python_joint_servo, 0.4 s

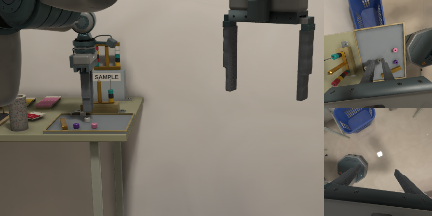R joints -3 107 4 130 -76 80 -140, 388 -459 1037, 0 0 -100, 0 -100 0, 128. L joints 79 41 -89 91 81 -83 -6, 653 257 851, 1 1 -100, -84 -55 -1, 26. Torso joints 704. Camera -477 -885 1244, 77 59 -25, 60 -80 -2
right.servo_j([-0.049, 1.876, 0.072, 2.267, -1.320, 1.390, -2.450])
right.gripper.move(0.128)
left.servo_j([1.378, 0.709, -1.559, 1.584, 1.410, -1.456, -0.107])
left.gripper.move(0.026)
torso.move(0.704)

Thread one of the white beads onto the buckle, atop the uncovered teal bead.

right.servo_j([-0.049, 1.876, 0.072, 2.268, -1.321, 1.391, -2.449])
left.servo_j([1.331, 0.712, -1.566, 1.584, 1.383, -1.421, -0.106])
